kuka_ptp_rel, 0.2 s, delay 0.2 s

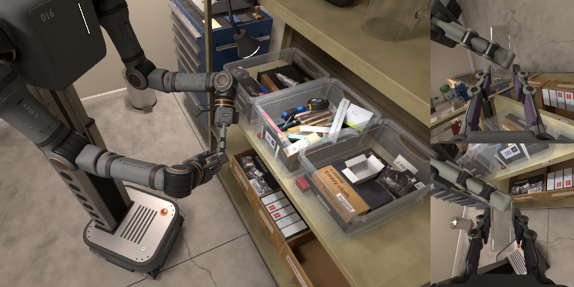R joints 14 -6 84 48 -90 148, 513 6 235, 7 81 -58, 63 -49 -61, 33. L joints 11 -3 92 45 -86 29, 528 31 244, 21 -74 -63, -32 56 -76, 33. Torso joints 909. Camera 713 -482 907, -25 62 -75, 93 36 -1

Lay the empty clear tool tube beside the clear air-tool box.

R: PTP_REL {A1 -0.17, A2 -0.14, A3 0.32, A4 -0.33, A5 0.00, A6 -0.08}
R: GRIP(55.6)
L: GRIP(0.0)
